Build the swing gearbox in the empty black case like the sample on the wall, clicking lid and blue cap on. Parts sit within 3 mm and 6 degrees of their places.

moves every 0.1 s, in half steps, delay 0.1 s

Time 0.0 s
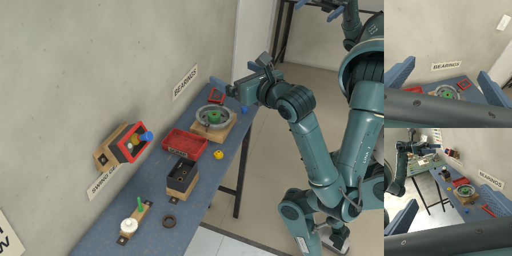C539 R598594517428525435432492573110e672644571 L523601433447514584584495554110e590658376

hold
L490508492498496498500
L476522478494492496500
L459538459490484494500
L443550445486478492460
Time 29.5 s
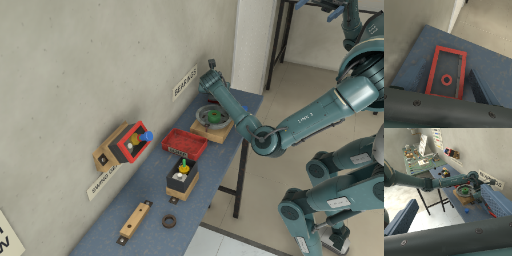C539 R598594517428525435432492573110e672644571 L524678523517571569597500475076e554651422

L500500500500500500460
L500500500500500500460
L500500500500500500490
L500500500500500500490
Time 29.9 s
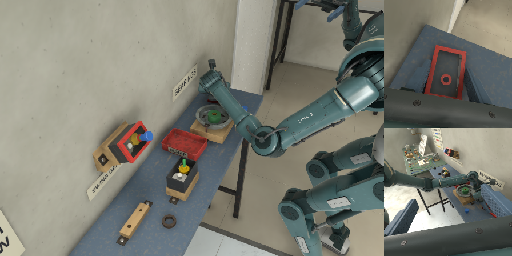C539 R598594517428525435432492573110e672644571 L524678523517571569597500475057e554651422

L500500500500500500490
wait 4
L498484500500494500500
L498466500500488500500
L496450500500476500500e500500494
L494446500500468498500
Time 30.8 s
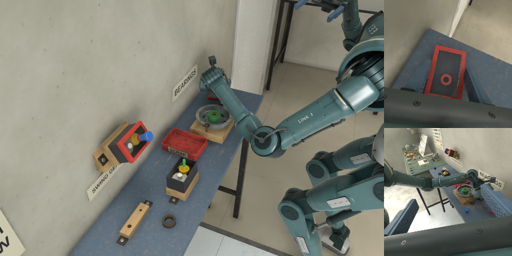C539 R598594517428525435432492573110e672644571 L523672523510571570599500485057e554651421

L492446494500464498500
L488448482500462500500
L485458468500462500500
L481468458500462500500
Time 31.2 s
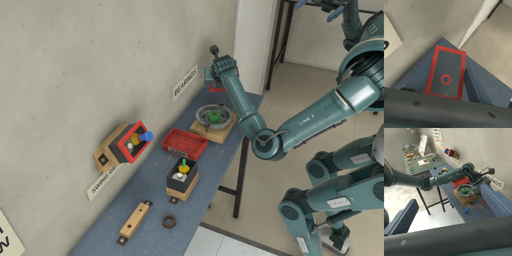C539 R598594517428525435432492573110e672644571 L521661519491571570599500513057e554651417

L479476450498460498500
L479484446498462498500
L479488444500462500500
L479492444500462500500e517512470
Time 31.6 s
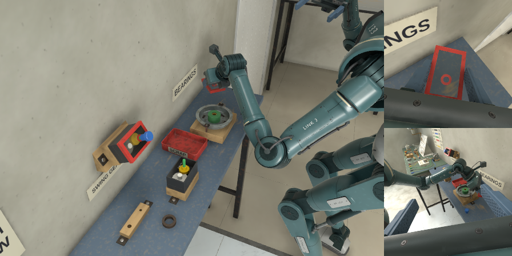C539 R598594517428525435432492573110e672644571 L517657509474571565593500537057e555651411

L479494442500460500500
L479496442500460500500
L479496442498462500500
L479496440498462500500
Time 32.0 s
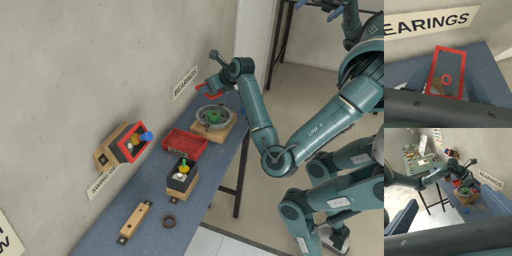C539 R598594517428525435432492573110e672644571 L512656495454571553576500565057e559653404

L479494440500462500500
L481494440500462500500
L481496440500462500500
L481496440500460500500e500494482
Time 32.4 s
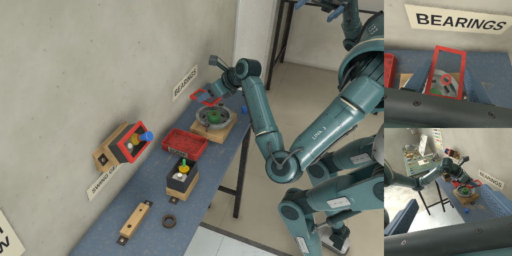C539 R598594517428525435432492573110e672644571 L508654483442571541558500582057e560654400

L481496440498460498500e487476472
L483494440498462498500e479462464
L483494438500462500500e479458462
L485496438500462500500e479456464
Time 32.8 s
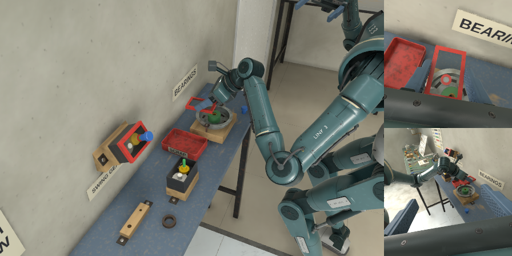C539 R598594517428525435432492573110e672644571 L504653470433571522531500595057e559650395

L485496438500462500500e479454468
L485494440500462500500e479454472
L485494440500462498500e480454476
L485496438498462498500e482452476
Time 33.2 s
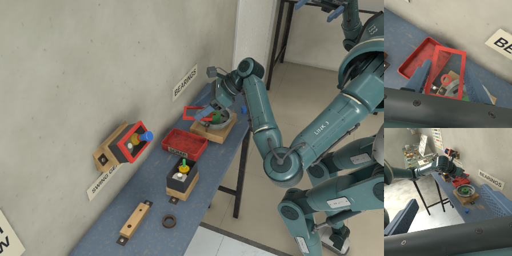C539 R598594517428525435432492573110e672644572 L501652455430571499499500600057e553638385

L485496438498462500500e484452478
L485494438500462500500e486454480
L487494440500462500500e488456482
L489496440500462498500e490458486
